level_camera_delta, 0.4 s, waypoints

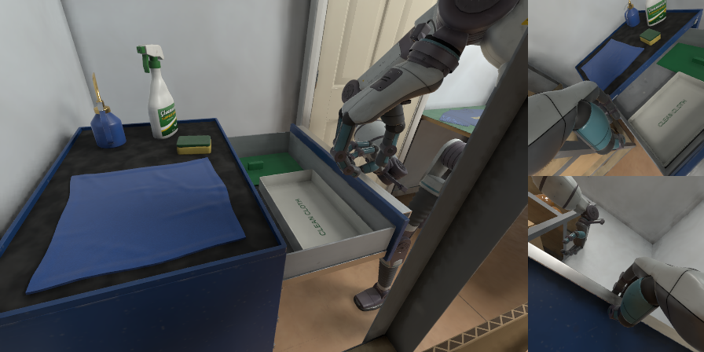R 284 387 707, -93 17 -33, -16 -99 -5, 16, tips 22 40 152, 31 76 154, 6 77 154. L 199 213 406, 20 98 3, 97 -21 10, 35, tips 21 -30 153, 30 -85 155, 6 -85 154. Base. Camera 507, 3 53 85, 100 -5 0

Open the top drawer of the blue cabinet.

R541498513500500499485t502527490i499484495m500491496 L501499500500500500499t500500500i500500500m501500500 B500500500
